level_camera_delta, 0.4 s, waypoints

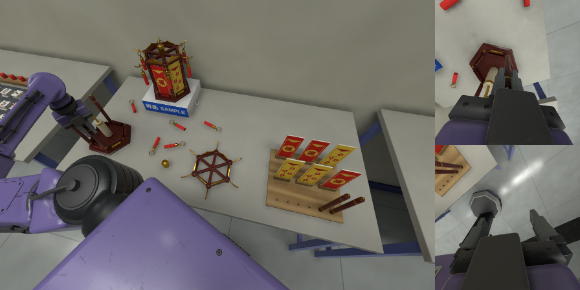R 504 355 -101, 0 100 0, 80 0 -60, 94. L -491 557 419, 0 100 0, -71 0 -70, 15. Base. Head 37 57. Camera 709, 0 84 54, 100 0 0

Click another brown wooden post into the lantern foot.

R500500500 L500505499500500500485 B500500500
